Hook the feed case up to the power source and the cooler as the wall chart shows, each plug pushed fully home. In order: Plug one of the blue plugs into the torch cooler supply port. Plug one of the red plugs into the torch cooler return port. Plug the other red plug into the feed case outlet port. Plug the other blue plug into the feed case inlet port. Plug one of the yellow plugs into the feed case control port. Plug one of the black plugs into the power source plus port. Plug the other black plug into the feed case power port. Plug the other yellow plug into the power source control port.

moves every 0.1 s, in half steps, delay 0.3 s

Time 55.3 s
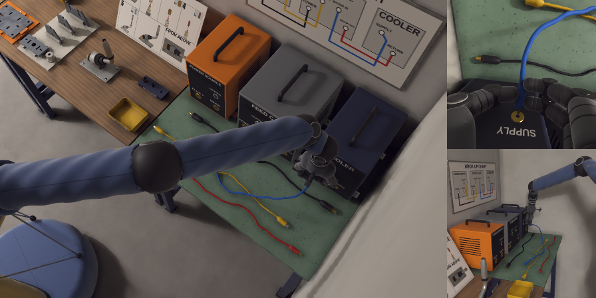C564 R573830392507599510416500554006t500484658i515512661m485514660e459714345

R500498506
R499500504
R499500504
R499496504
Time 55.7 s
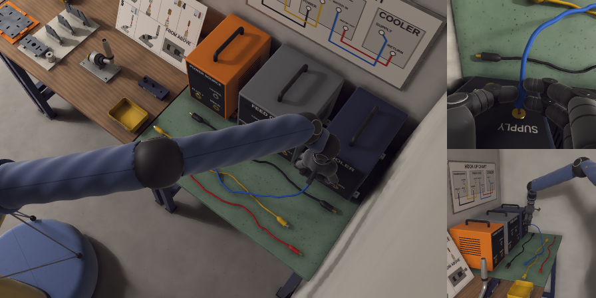C564 R574830393507599510416500554006t500484658i515512661m485514660e459715348

R502494506
Rt500510495i500490495m500491496
Rt500511494i500489494m500490495
Rt500512493i500488493m500489494
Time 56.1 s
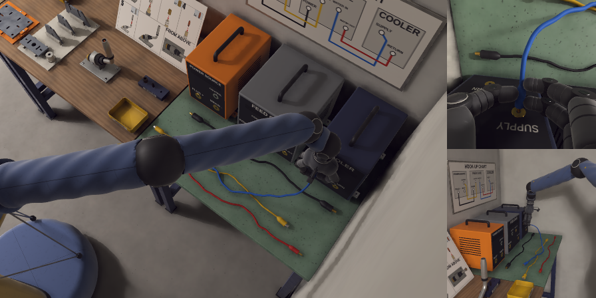C564 R575831395506599510416500554006t500484658i515512661m485514660e460716350

Rt500513493m500488494
hold
R499492503
R502490506
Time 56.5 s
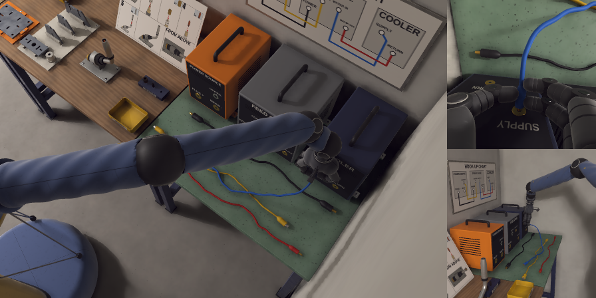C564 R575831395507599510416500554006t500484658i515511661m485514660e460717350

R505490509
R506490513
R507490515
R506492513
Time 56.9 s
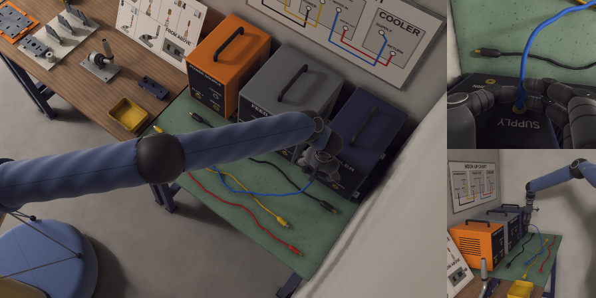C564 R576831396506599510416500554006t500484658i515511661m485514661e460717351

R499494504
R496494499
hold
hold
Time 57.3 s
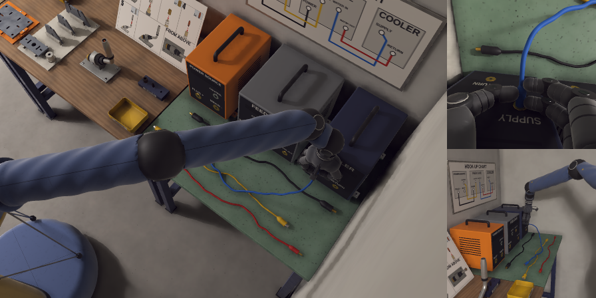C564 R577830397506599509416500554006t500485658i515511661m485514661e460718354

hold
R495494497
hold
hold
hold
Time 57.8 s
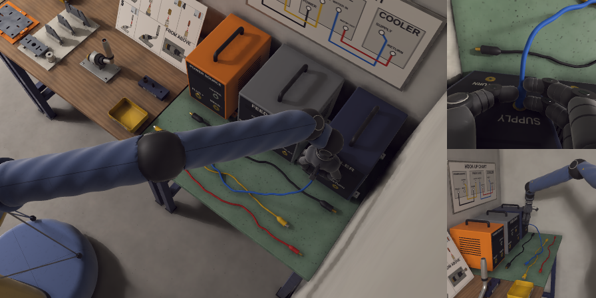C564 R576831397507599510416500554006t500484658i515511661m485514661e460718353

R495494497
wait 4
Rt500506496i500495496m500495496
R497494499t500494500i500508498m500507498
Rt500487501i500515499m500511499
R496494499t500485501i500516499m500513499
Rt500490501i500512501m500511501
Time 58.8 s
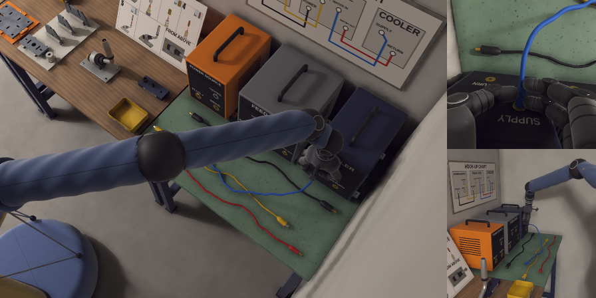C564 R576831397506599510416500554006t500484658i515512661m485514661e460717353

Rt500496500i500505501m500505501
hold
hold
hold
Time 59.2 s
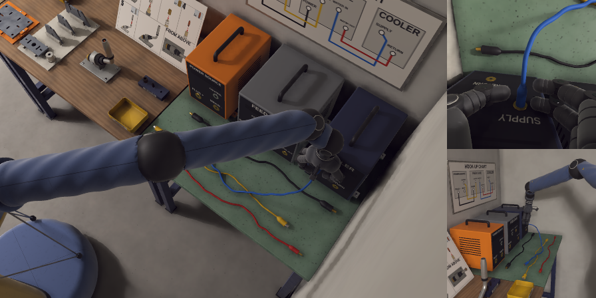C564 R577830397507599510416500554034t500471659i515527660m485526660e460717353

hold
R496494499
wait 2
R494494494
R483484480
R470472466e501494464
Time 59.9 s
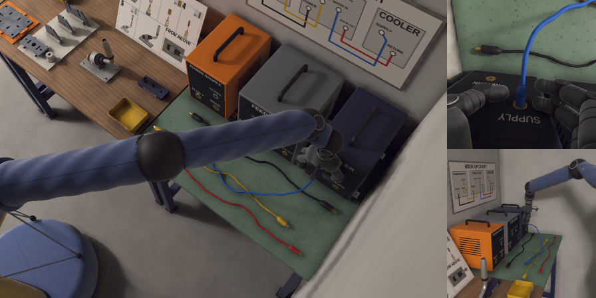C564 R577830397507599510416500554036t500470659i515528660m485528661e460717353

R465468459500504500500e498490456
R467474458500508500500e496486461
R468478456498512501500e493482466
R467482452499520503500e489478468
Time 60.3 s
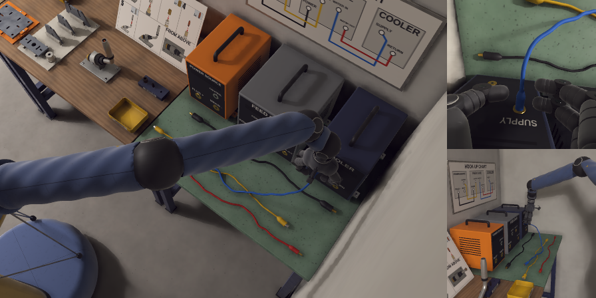C564 R573827392507599510416501555036t500470659i515528660m485528661e459714347

R468486449501526502500e488476470
R469488445501532502500e487478468
R472492440498542501500
R477500436498552501500
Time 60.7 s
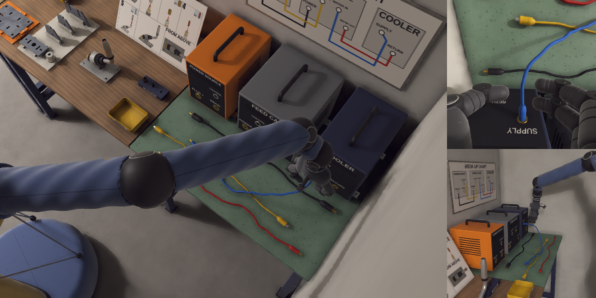C564 R567823382508599509424500565036t500470659i515528660m485528661e456707334

R482506441501556502500
R486508446501558502500
R489508449498558501500
R489508449498556501500
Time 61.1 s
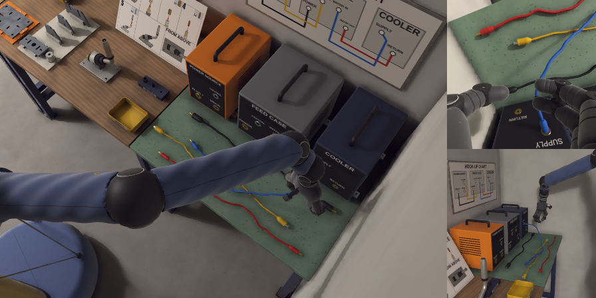C564 R562823368511599506450500587036t500470659i515528660m485528661e452702322

R487508449498556501500
R487508449498558501500
R489506449500558500500
R489508449500556500500
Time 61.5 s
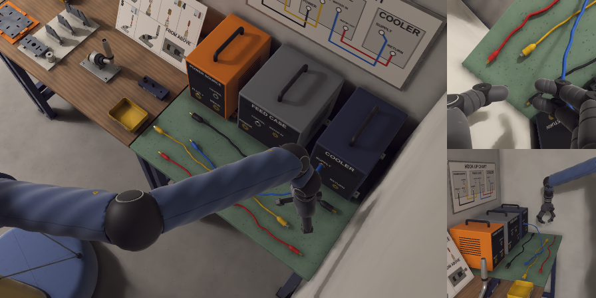C564 R560826356511599501492499600036t500470659i515528660m485528661e452706312

R489516447498556501500
R490526451498554501500
R492548463500540500500
R492564477500522500500
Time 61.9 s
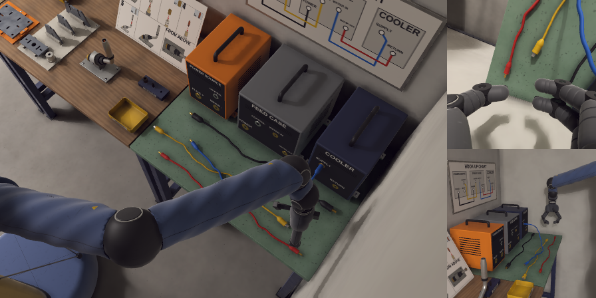C564 R559828345511599497536499593036t500470659i515528660m485528661e451710304

R494560489
R497542497
R496518499500500500500
hold
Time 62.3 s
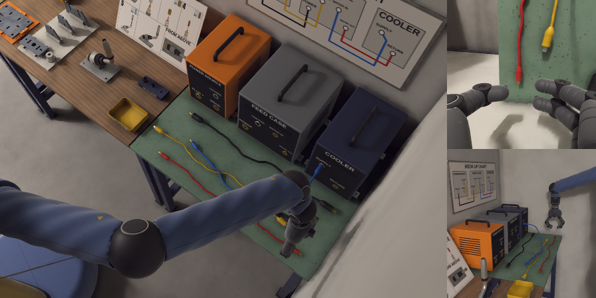C564 R557841338509599494559499581036t500470659i515528660m485528661e453717301

R496496499
hold
hold
hold
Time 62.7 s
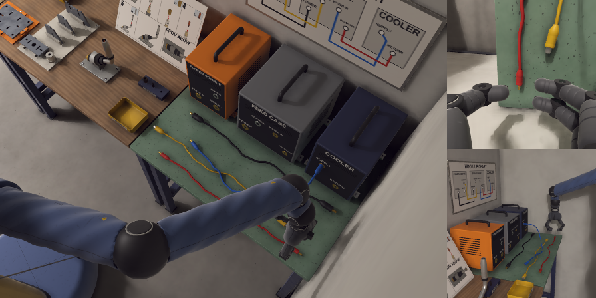C564 R557845338509599494559500581036t500470659i515528660m485528661e454721301

R498496501
R500496500
hold
hold
hold
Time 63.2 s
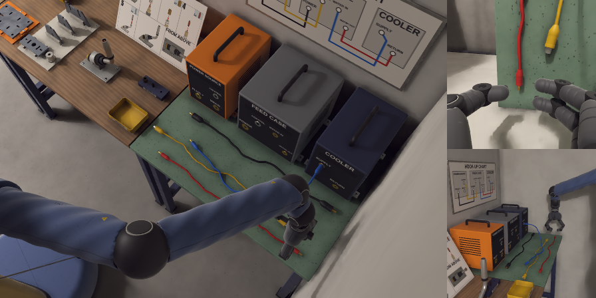C564 R558845338509599494559500581036t500470659i515528660m485528661e454721301

R495522497t500502499i500499499m500499499
R492546496t500505498i500496498m500496498
R494552496t500504500i500496500m500496500
R497540497t500503499i500498499m500498499
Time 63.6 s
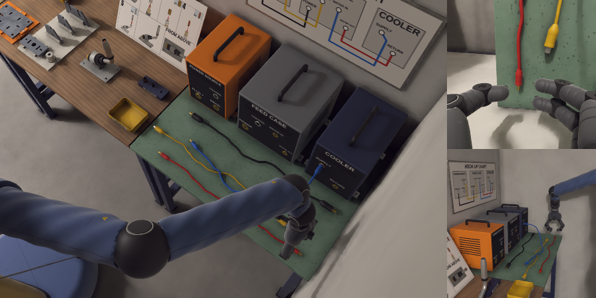C564 R558845338509599494559500581036t500470659i515528660m485528661e454721301

R495534497t500506497i500495498m500495498
R495528497499500498500t500499500i500499500m500499500
R496526499t500503499i500496499m500496499
R497524499t500498503i500501502m500501502
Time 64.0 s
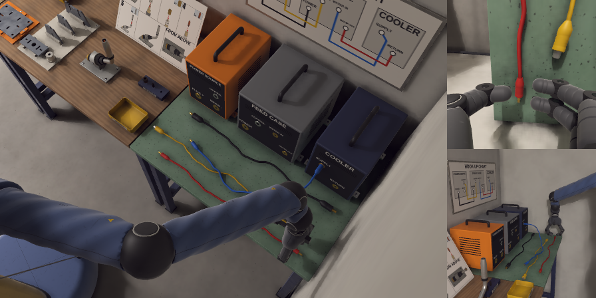C564 R557857337508599494559500581028t500474658i515525659m485525659e456726302

R497514499t500502500i500498500m500498500
Rt500499501i500501501m500502501
Rt500499501i500502503
Ri500503503
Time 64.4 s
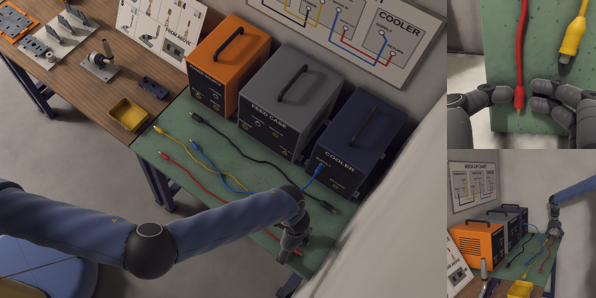C564 R557863337509599494559500581023t500476658i515522658m485522659e457730302

Rt500504501i500499503m500496501
Rt500505500i500497502
Rt500505500m500495500
Rt500504500i500496501m500495500
Rt500503500i500497501m500495500
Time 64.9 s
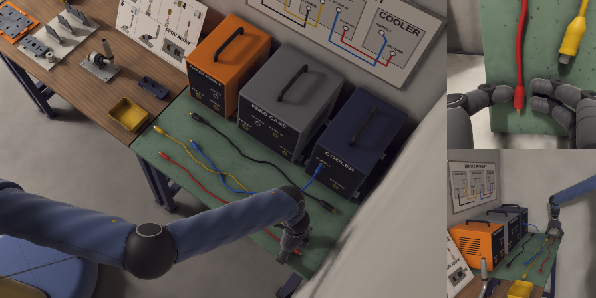C564 R557863337509599494559499581022t500477659i515522659m485522660e457730302

R495500497t500503500i500497502m500495500
Rt500498500i500497502m500500499
Ri500497501m500501499
Ri500496501
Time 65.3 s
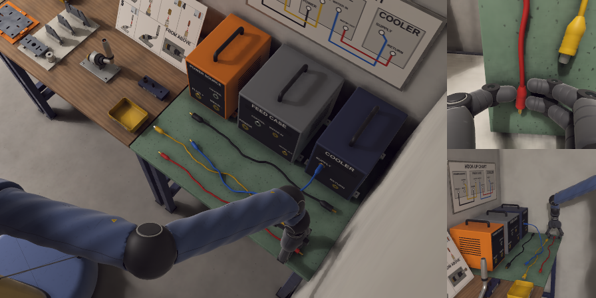C564 R557863337509599494559500581012t500482659i515517659m485517661e457730302

hold
Ri500497501
Ri500497501
Rt500505498i500499500m500497499
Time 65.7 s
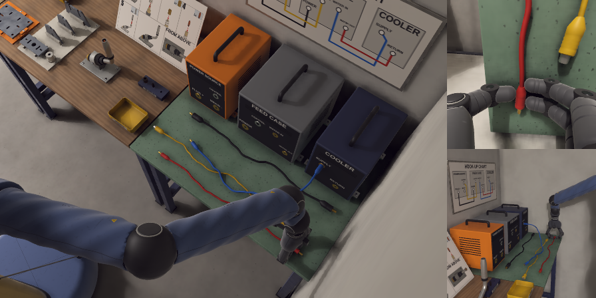C564 R557863338509599494559500581012t500480658i515513659m485517660e457730302

Rt500510496i500495498m500493497
Rt500514493i500492496m500489495
hold
Ri500491496
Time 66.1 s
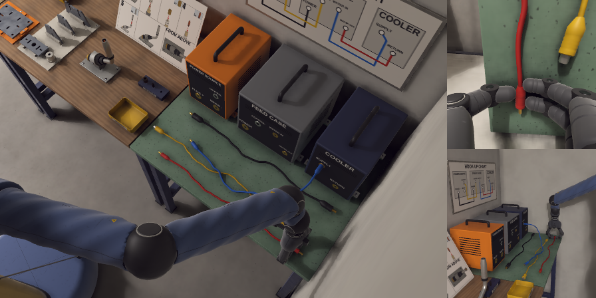C564 R557863337509599494559500581010t500481658i515511659m485516660e457730302

Rt500512494
hold
Rm500490495
R497496499
R497474499
R499450498500496500500
R502440506500486500500t500508496i500492497m500493497e500482513
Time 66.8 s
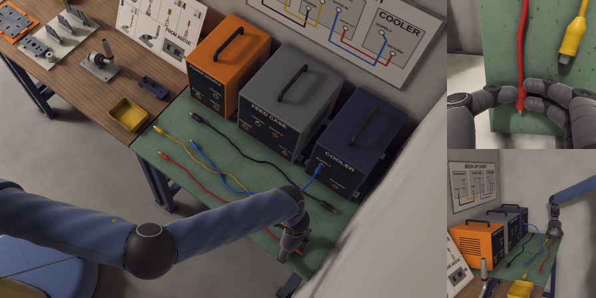C564 R557863337509599494559499581007t500484658i515511658m485515659e457730302

R504450513500474500500
R510470518502466499500
R513488521504462501500t500509496m500492497
R513494519503462501500t500510495i500490495m500491496
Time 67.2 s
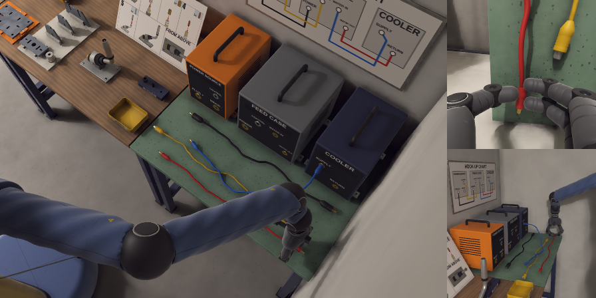C564 R558855338509599494555500584006t500485657i515512660m485514659e456725302

R512494517502462499500t500512493i500489494m500490495
R510494518502462499500i500488494m500489495
R508492516504462499500t500511494i500490495m500490496
R509492516504462499500t500510495m500491496
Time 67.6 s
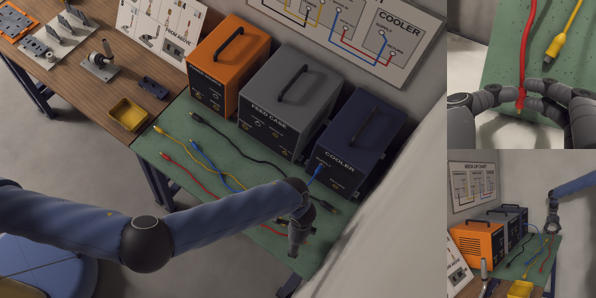C564 R561851343510600498530499595006t500485658i515512660m485514660e456723305

R511492515502462499500t500511494
R510496518502462499500t500512493i500489494m500489495
R510496518504462499500t500513492i500488493m500489494
R509492516504462499500t500510495i500491495m500491496
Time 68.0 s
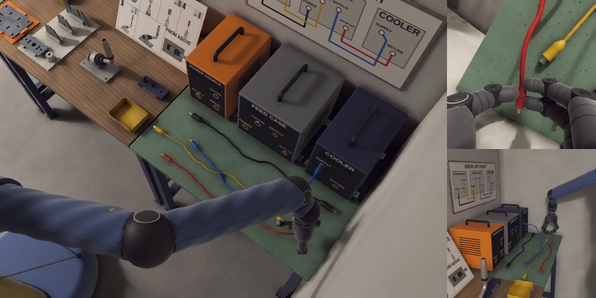C564 R564851347510599503501497600006t500485658i515512661m485514660e457723307

R509492516504462499500t500509495m500492496e511512534
R509492516502462499500e511512539
R509492516502462499500e513520538
R509494516502462499500
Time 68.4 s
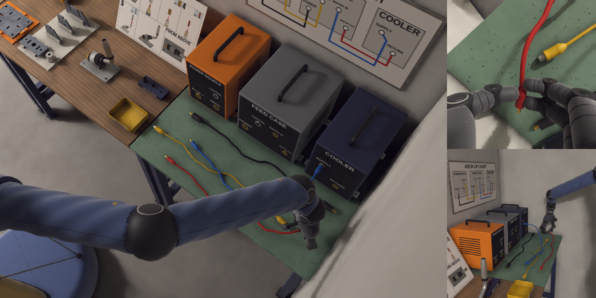C564 R567850351509599508472495596006t500485658i515511661m485514660e458723311

R511494515504462499500
R510492518504462499500
R510492518502462499500
R511494520502466499500
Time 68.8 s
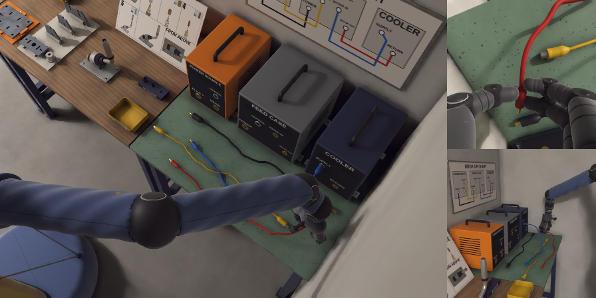C564 R570850355506599511445494583006t500485658i515512661m485514660e459723318

R513496521502472499500
R516496522501478497500
R517496526501484497500
R517498526502490499500
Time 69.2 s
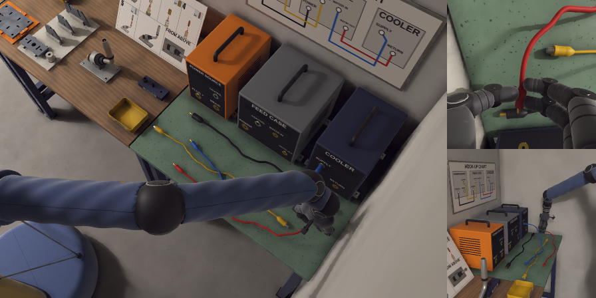C564 R573849360503599514424493564006t500485658i515512661m485514660e461725326

R520500527502494499500
R521500531501496497500e511542551
R518500530e509538552
R516500528t500510495i500490495m500491496e508544544
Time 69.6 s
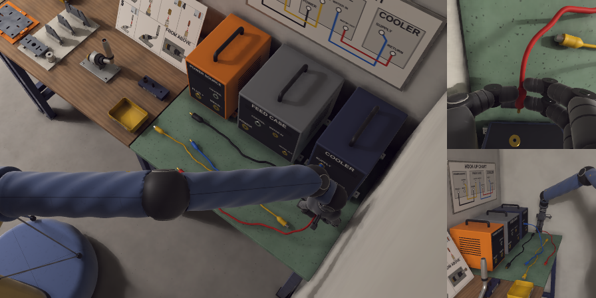C564 R578850366501599514416493554006t500485658i515512661m485514660e463729335

R511500522t500512494i500489494m500490495e508548531
R503498509t500511494i500490494m500491495e506536517
R496496501t500509495i500491495m500492496e504524505
hold
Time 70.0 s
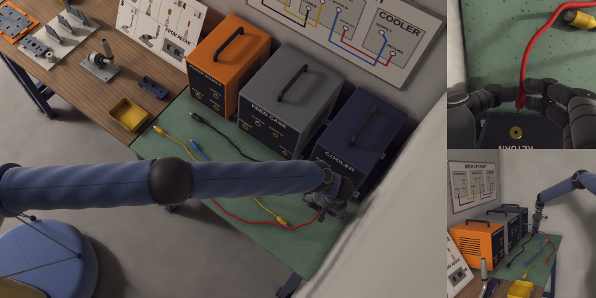C564 R583852374501599514415493552006t500485658i515512661m485514660e464734345

hold
hold
hold
R491494497 B501499500
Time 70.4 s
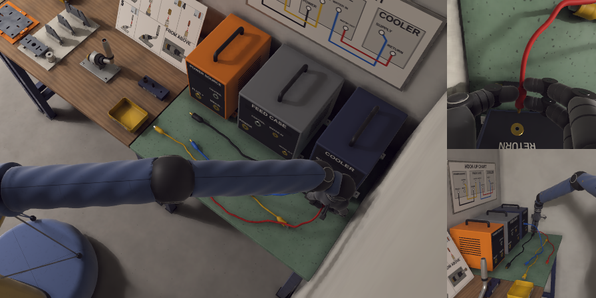C564 R584852375501599515415493552006t500485658i515512661m485514660e464735346

R488494496 B502498500
R488494496 B503497500
R485494492 B505497500
R482496491 B506496500
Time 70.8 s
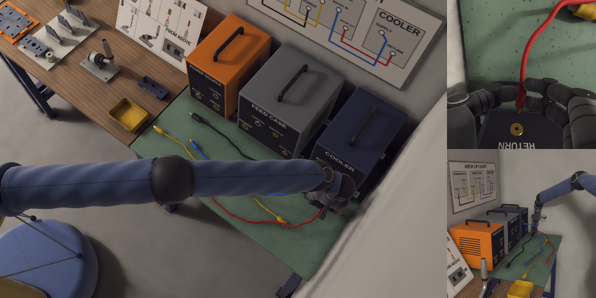C564 R584852375501599515415493552006t500485658i515512661m485514660e464735346

R480496492 B506494500
R480494490 B507494500
R477496487 B508494500
R475494487 B508493500
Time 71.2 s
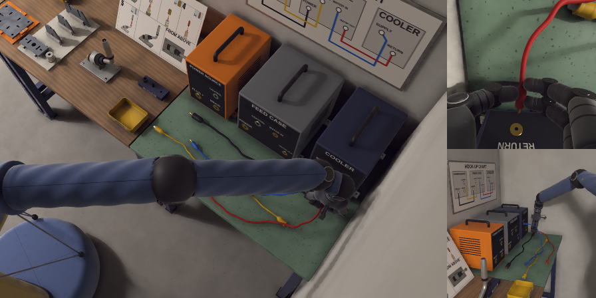C564 R584852375501599515415493552006t500485658i515512661m485514660e466732345

R477494489 B508493500
R477496489 B508493500
R477496489 B508493500
R479494488 B508494500
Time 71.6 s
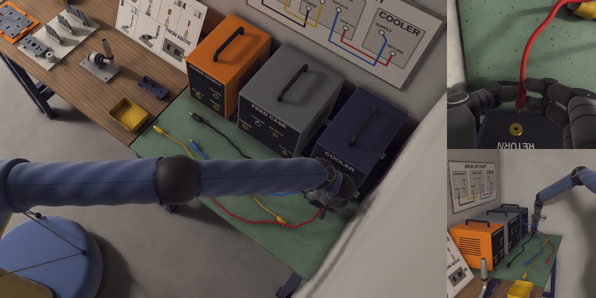C564 R584852375502599515415493552006t500485658i515512661m485514660e469728343

R480494490 B507494500
R482492491 B506495500
R485494492 B505496500
R487494492 B504496500
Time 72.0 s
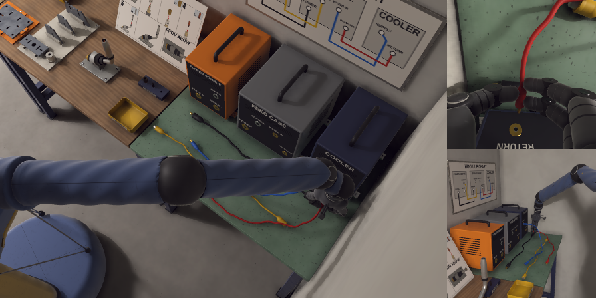C564 R584852375502599515415494553006t500485658i515512661m485514660e471724342

R488494496 B503497500
hold
hold
hold
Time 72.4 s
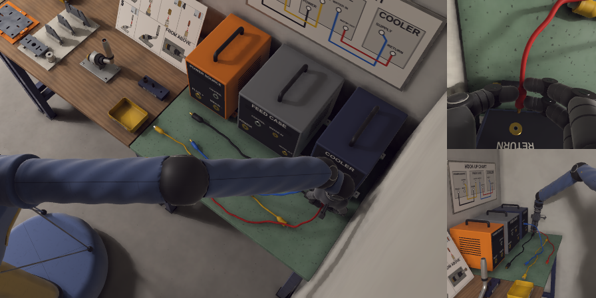C564 R584852375502599515415493553006t500485658i515512661m485514660e473722341

hold
R498494501501500502500
R501494504503502503500
R502492506503502503500
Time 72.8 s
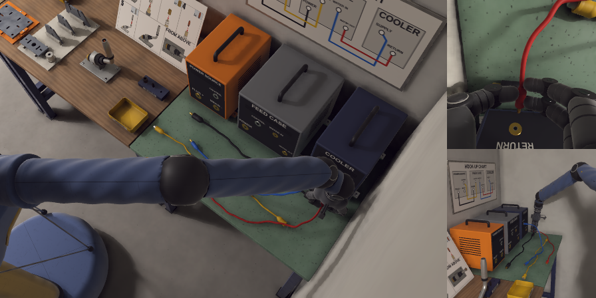C564 R584852375502599515415493553006t500485658i515512661m485514660e473722341

R503490508
R503490508503500501500
R500492506503502503500
R502492506503502503500
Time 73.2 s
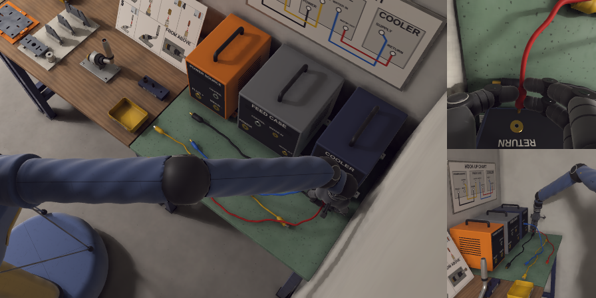C564 R585851377500599516416491553006t500485658i515512661m485514660e474724342

R502492506503502503500
R500492506
R500492506503500501500
R500492506
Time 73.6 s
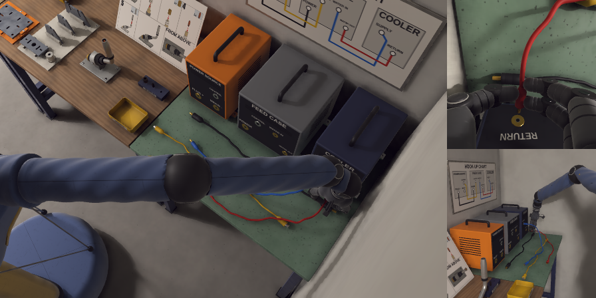C564 R587850378498598518417488554006t500485658i515512661m485514660e474726343

R502494506
R500494506
R500494506
R500496506
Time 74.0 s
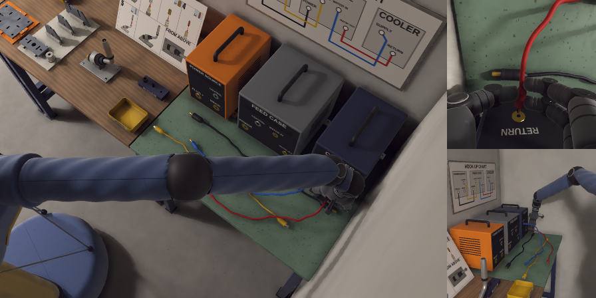C564 R588850380497598519417486554006t500485658i515512661m485514660e475728345

R499498504500500500500
R497498505
R498498507
R500494506t500510495i500490495m500491496
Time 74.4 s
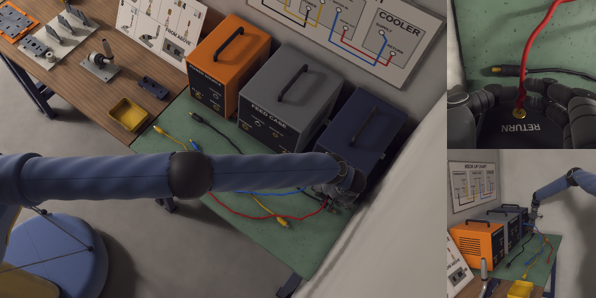C564 R589850382496598519417486554006t500485658i515512661m485514660e475729347

R499494504
Rt500511494i500489494m500490495
Rt500513493i500488493m500489494
Rm500488494
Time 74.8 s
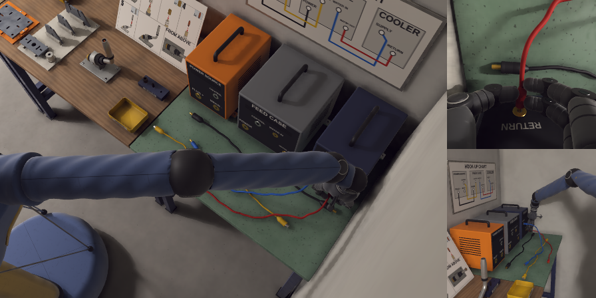C564 R590851383496598519417486554006t500485658i515511661m485514660e476731349

hold
R496494501
R499494504
R501492510
R504492513
R507492515
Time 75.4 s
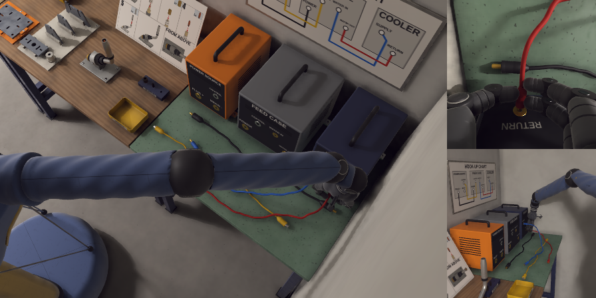C564 R590851383496598519417486554005t500485658i515512661m485514660e476731349

R507492515
hold
R497494505
R496494501
